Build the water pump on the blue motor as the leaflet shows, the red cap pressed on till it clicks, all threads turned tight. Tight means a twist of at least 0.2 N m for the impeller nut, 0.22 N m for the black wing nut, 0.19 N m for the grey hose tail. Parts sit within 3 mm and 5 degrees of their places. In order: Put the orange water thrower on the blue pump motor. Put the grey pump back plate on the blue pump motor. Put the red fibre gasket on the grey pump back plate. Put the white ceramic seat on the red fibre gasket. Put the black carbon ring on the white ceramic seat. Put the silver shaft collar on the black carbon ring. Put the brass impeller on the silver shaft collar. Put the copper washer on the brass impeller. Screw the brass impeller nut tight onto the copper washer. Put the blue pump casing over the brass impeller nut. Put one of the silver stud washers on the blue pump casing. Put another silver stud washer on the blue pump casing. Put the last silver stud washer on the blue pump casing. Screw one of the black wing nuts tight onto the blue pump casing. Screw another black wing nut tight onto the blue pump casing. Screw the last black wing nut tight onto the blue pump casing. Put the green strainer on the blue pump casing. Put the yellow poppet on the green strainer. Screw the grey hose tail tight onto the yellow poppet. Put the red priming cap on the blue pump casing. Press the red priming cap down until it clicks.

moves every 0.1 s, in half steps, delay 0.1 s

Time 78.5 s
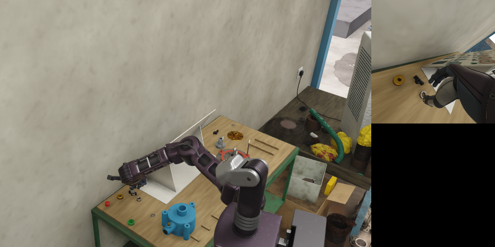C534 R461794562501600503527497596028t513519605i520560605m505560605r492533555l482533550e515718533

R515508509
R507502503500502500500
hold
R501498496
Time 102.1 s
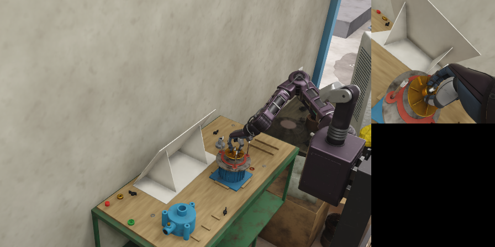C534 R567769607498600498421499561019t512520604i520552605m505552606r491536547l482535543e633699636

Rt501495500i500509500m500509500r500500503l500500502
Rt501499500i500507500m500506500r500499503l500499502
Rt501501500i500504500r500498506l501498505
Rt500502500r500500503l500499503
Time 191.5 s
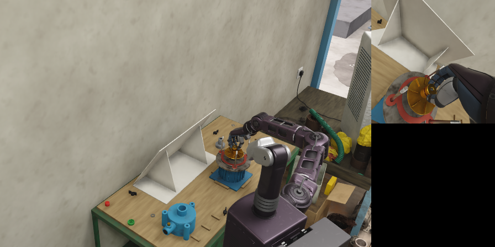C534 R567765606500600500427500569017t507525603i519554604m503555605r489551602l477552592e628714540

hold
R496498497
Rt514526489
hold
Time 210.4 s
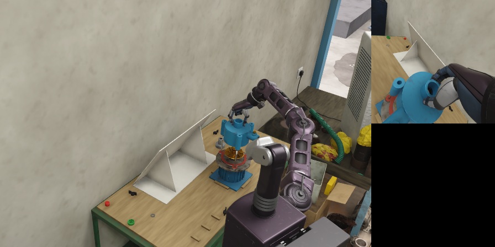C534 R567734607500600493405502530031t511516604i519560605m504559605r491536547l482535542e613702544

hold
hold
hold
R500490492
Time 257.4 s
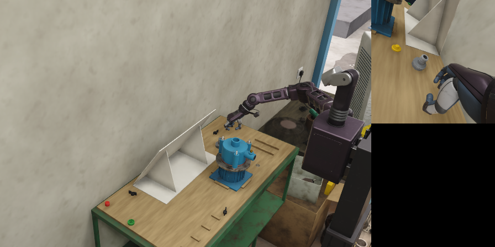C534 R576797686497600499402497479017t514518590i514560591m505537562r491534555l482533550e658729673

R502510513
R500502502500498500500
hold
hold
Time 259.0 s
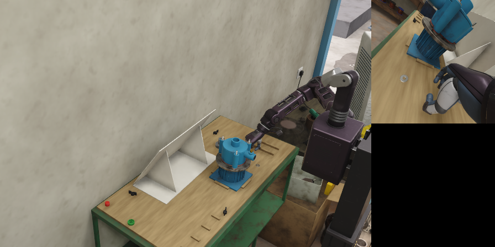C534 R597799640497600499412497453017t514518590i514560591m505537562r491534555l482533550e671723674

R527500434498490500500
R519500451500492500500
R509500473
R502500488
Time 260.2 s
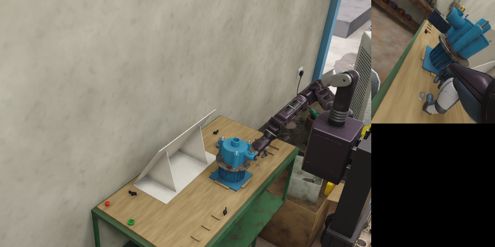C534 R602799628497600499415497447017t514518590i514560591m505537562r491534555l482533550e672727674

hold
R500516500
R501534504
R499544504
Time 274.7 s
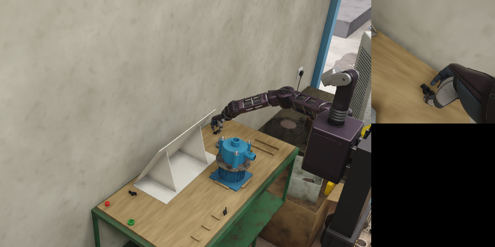C534 R556804695501600500433501574014t513520604i513559605m505536563r492534556l482533550e632732663

hold
R500502498i500497500
Rt500503500i500497500
Rt500503500i500497500
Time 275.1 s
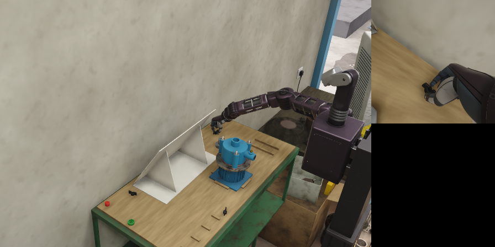C534 R556805695500600500433500574008t513525604i513556605m505536563r492534556l482533550e631733662

Rt500503500i500497500
Rt500503500i500497500
Rt500504500i500497500
Rt500501500i500499500
Rt500505498i500495498m500500498r500500498l500500498
Rt500504498i500496498m500500497l501500498
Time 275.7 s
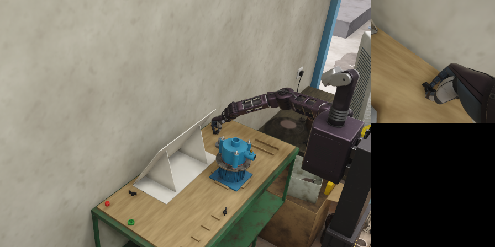C534 R556805695500600500433500574004t513528605i513553605m505536563r492534556l482533550e631733662

Rt501506499i501495499r500500497l501500498
Ri501495499m500500497l501500498
Rr500500498l500500498
Rt500506498i500494498m500500497r500500498l500500498
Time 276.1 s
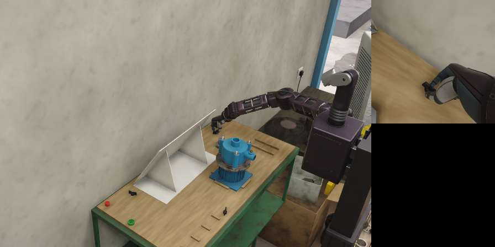C534 R556805695500600500433500574003t513529604i513552605m505537559r492534553l482533548e631733662

Ri501493498r500500498
Rt500506498m500500498r500501498l500501498
Rt500507498m500501498
Rr500501499
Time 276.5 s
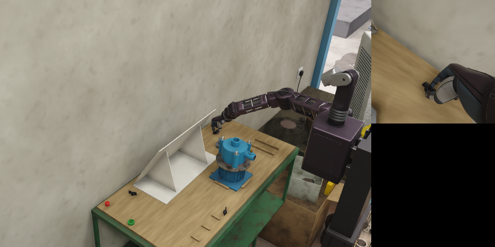C534 R556805695500600500433500574002t513529604i513552605m506537556r492534551l482533546e631733662

Rt501507498i501493498r500501499l500501499
Rm500500499r500501498
Rt501508498
Ri501492498m500500499l500500499
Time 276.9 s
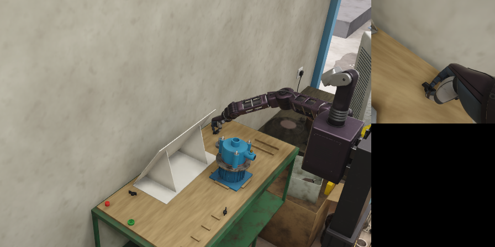C534 R556805695500600500433500574003t513529604i513552605m506538555r492535549l482535544e631733662

R501494496m500500499
R501476494t501508497m500500499r499501499
R500452488502496500500i501491497
R499426473502490502500t501509497m500500499
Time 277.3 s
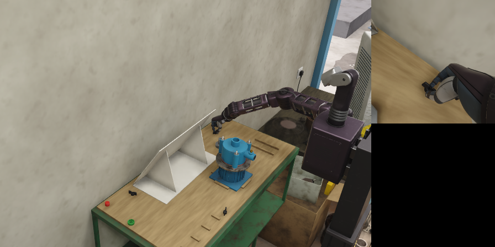C534 R556804695501600500433501574002t513530604i513552605m506538554r492536548l482535543e632732663

R500408457500484500500e527436521
R499400443500480500500t501510497i501491497e527432519
R498400436500476500500i502489497e526434513
R498402435498476500500t502511496
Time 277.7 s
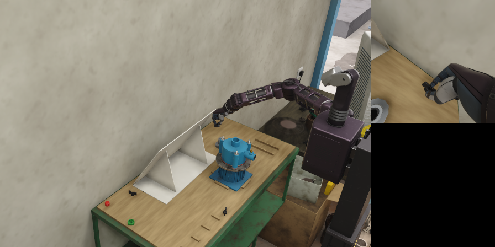C534 R556788688500600501426499568002t513530604i513551605m506538553r491536547l482535543e637721667

R498404435498476498500t501511496
R498402435500476498500
R498402435500474500500
R498402435500476500500e511444494
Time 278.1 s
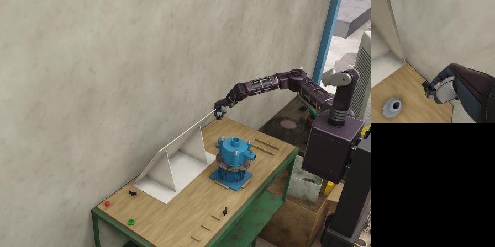C534 R555768676500600501416500554002t513530604i513552605m506538553r491536547l482535543e641710668

R498404435498476500500
R498406433498474500500
R497408428500472500500
R497422420500470500500
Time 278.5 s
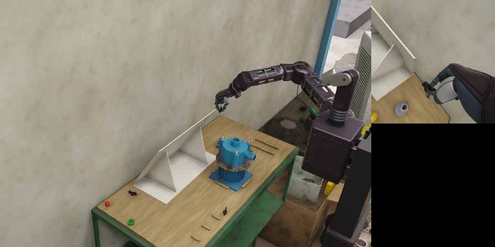C534 R555749663499600500408499539001t513530604i513552605m506538553r491536547l482535543e643700667

R497442408500466498500
R496474400500462498500e484482487
R497504396500460500500e479496490
R496530400498462500500e475508491
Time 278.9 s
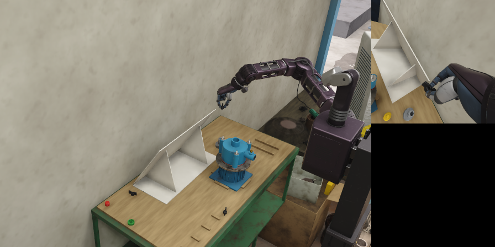C534 R555737646500600501401500517001t513530604i513552605m506538553r491536547l482535543e641694664

R496544402498462500500
R496546414498466500500
R498540426500472500500
R499532443500478500500
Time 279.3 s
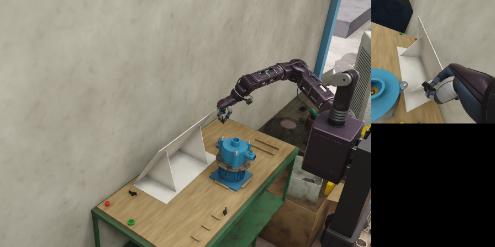C534 R554744627500600500400500491001t513530604i513552605m506538553r491536547l482535543e636697662

R500524457500484500500
R500512476t502510497i502488496
R500504490
hold
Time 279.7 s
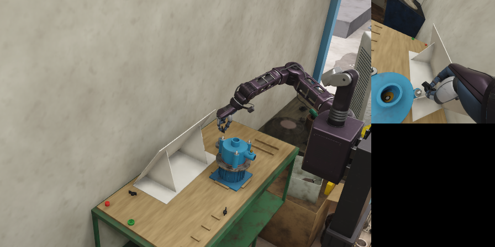C534 R554750618500600501402500479001t513530604i514552605m506538553r491536547l482535543e632700661

hold
R505512497497500507500
R507524495494500511500
R509528496494500509500
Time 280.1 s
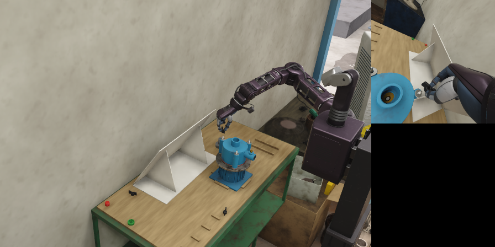C534 R553750618498600500402498479002t513530604i514551605m506538553r491536547l482535543e632700661

R503522496
R501520496
R499520496
R501516496e502504502
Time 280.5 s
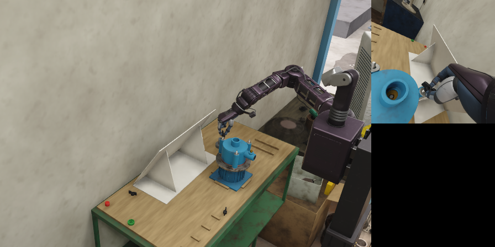C534 R554755618494600497402494479002t513530604i514551605m506538553r491536547l482535543e634704663

R500510498
hold
hold
R498498491503500494500t501507498i501491497
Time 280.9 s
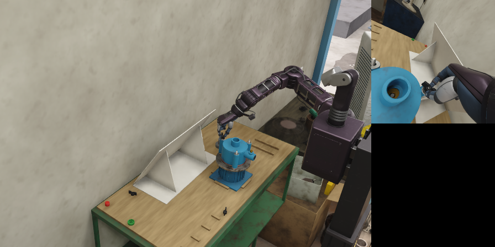C534 R554758618494600497402494479002t513530604i514551605m506538553r491536547l482535543e633705663

R496494487506500489500t500503499i500497499
R496492487506500491500t500499500i500501500
R500490492t501498500i500503500
R505490505t501497500i500505500
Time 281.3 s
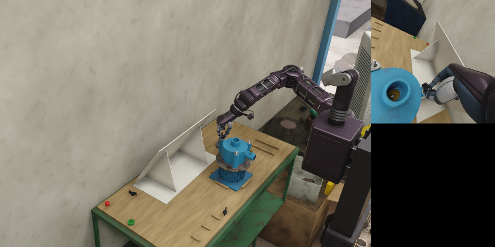C534 R554757617499600500402499479005t512527605i514552605m506538553r491536547l482535543e631703661

R510492520t502490500i500510500m500499504r500498502l500500501
R520498526t500490500i499507500m500498506r500499502l501498505
R528500522t500493500m500499506r500499506
R533500508m500500505l500500502
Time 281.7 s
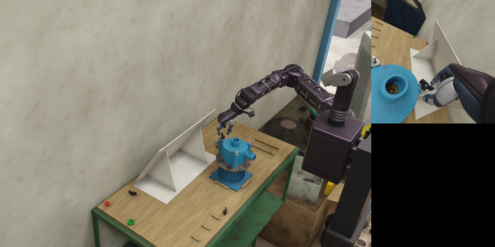C534 R556756620499600500402499479017t513519605i513561605m506536556r491535549l482534545e634703663

R533500496m500501504l500500501
R530500483r500500502l500500501e513492505
R526500472i501495500e504488499
R513498464i501494499l501500501
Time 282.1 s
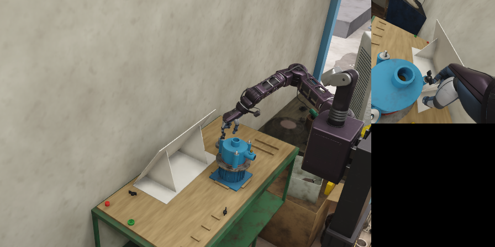C534 R562756621499600500402499479022t513516605i512566606m506537562r491534554l482533548e639703665

R501500460t500501500i502493499r500500501l501500501
R487500463
R475500469l500500501
R466500484i500502501
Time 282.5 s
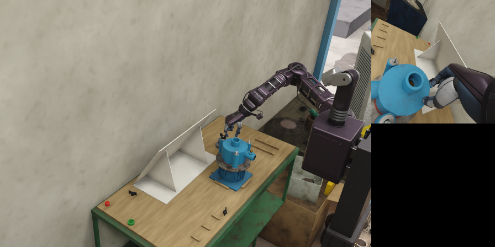C534 R563756615499600500402499480017t513517605i513557604m506537562r491534555l482533549e636701664

R466500498i500504501
R469502513i500506501
R478500522i499507501
R489500528i499508501
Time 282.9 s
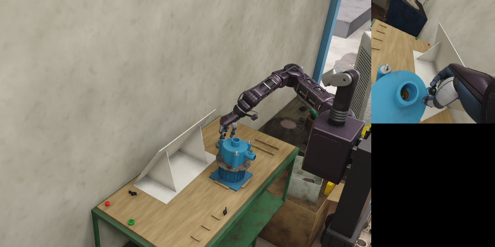C534 R557756614500600500402500479016t513517605i514556605m506537562r491534555l482533550e631702661

R500500533
R513500529i499505501
R525500521i499502500
R533500510i499499500
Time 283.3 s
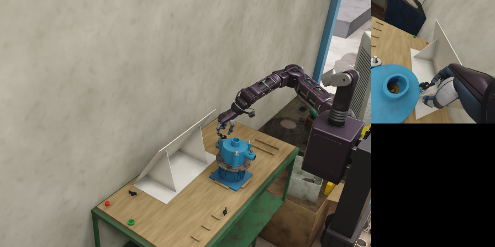C534 R556756620499600500402499479021t513517605i513565606m506537562r491534555l482533550e634703663

R535500498
R530500483i499494500e512486502
R524500472i500492499e502488498
R511500463i501491499
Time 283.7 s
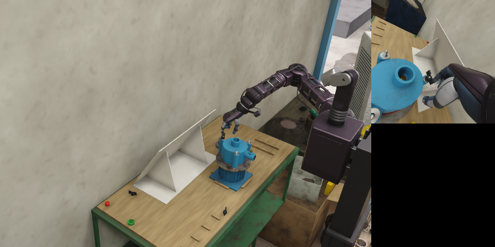C534 R562756621499600500402499479023t513517605i511569606m506537562r491534555l482533550e639703665

R501500460i502491499
R487500461i502493499
R476500467
R466500484
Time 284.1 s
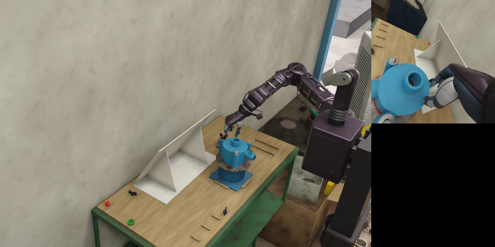C534 R563756616499600500402499480017t513517605i512557604m506537562r491534555l482533550e636702664

R466502498i500504501
R469502513i500506502
R478502522i499507502
R489500528i499507501
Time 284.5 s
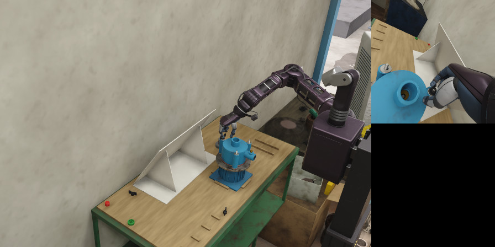C534 R557756614499600500402499479016t513517605i514556604m506537562r491534555l482533550e631702661

R500500531i498507501
R513500529i498506500
R524500523
R533500510i499499500
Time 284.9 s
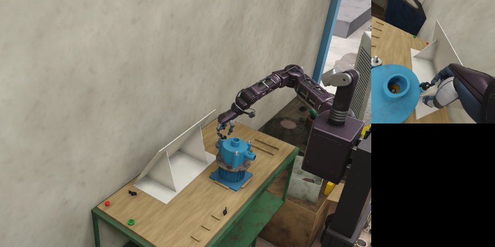C534 R556757620499600500402499479021t513517605i513565606m506537562r491534555l482533550e634704663

R533500498e523490508
R530500483i500494500
R524498472i501492499
R513498464500500498500i502491499
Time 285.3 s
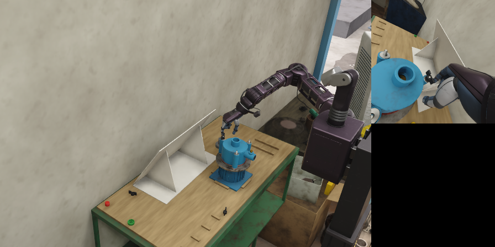C534 R562757621499600500402499479023t513517605i511569606m506537562r491534555l482533550e639702665

R500498459i502491499
R487500461i502493499
R475500469
R466502484
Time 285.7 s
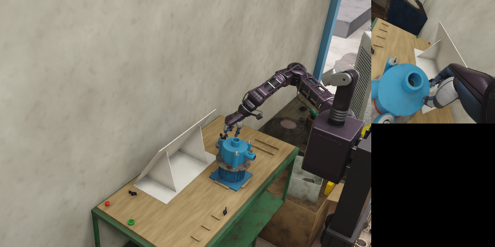C534 R563757615500600500402500480017t513517605i513557604m506537562r491534555l482533550e636702663

R466502498i500504501
R471502511i500506502
R478500522i499508502
R488500530i499509502
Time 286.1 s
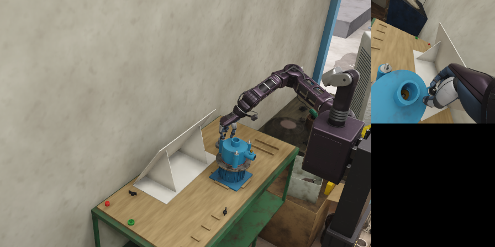C534 R557757614500600500402500479016t513517605i514555604m506537562r491534555l482533550e631703661

R500500533i499508501
R513500529i499506500
R525500521i499502500
R533500508
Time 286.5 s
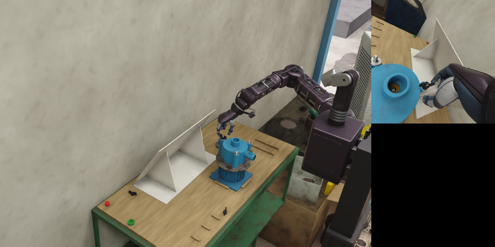C534 R556757620500600500402500479021t513517605i513566606m506537562r491534555l482533550e634704663

R533500496i499496500e524492511
R530500483i499494499e513490505
R521500473i500492499e504492501
R511500463i501491499
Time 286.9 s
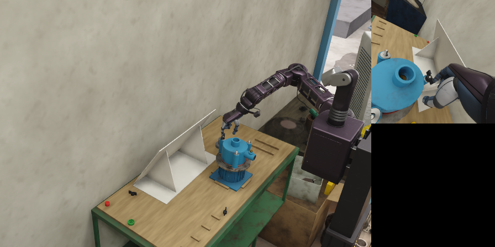C534 R562757621500600500402500479023t513517605i511569606m506537562r491534555l482533550e639703665

R502500458i502491499
R487500459i502493499
R476500467i501498500
R466500484i501502501
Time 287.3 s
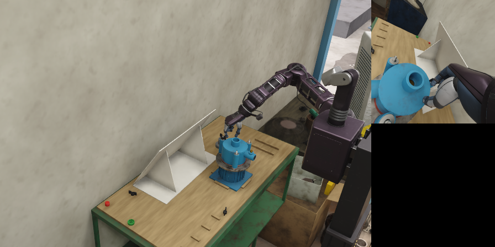C534 R563757615500600500402500480017t513517605i513557604m506537562r491534555l482533550e635702664

R465500500i500504501
R469500513i500506501
R478500522i499507501
R489500528i499508501
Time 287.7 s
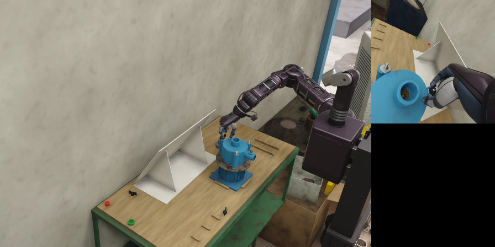C534 R557757614500600500402500479016t513517605i514556604m506537562r491534555l482533550e631703661

R502500533
R515500529i498505501
R524500523e530498516
R531500510e530492514
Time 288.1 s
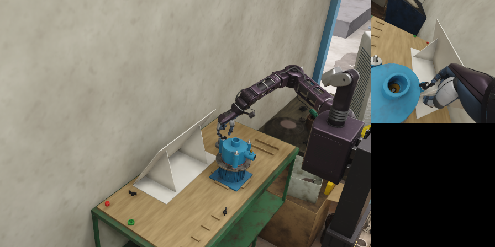C534 R556757620500600500402500479021t513517605i513565606m506537562r491534555l482533550e634704663

R533500496i500497500
R530500481i500494499
R525498474i501492499
R517488477i502490499
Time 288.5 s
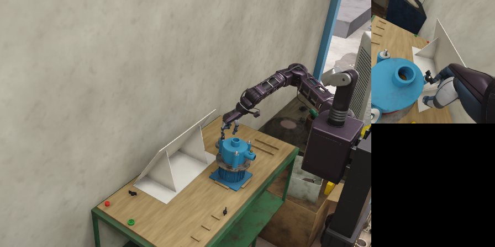C534 R562757621500600500402500480023t513517605i511569606m506537562r491534555l482533550e638703665

R502480480t500501500i502498500
R466476477t500506499i502494499m500500499
R436480472t500511498i502489499m500500497r500500498l501500498
R443490477t500513497i502488498
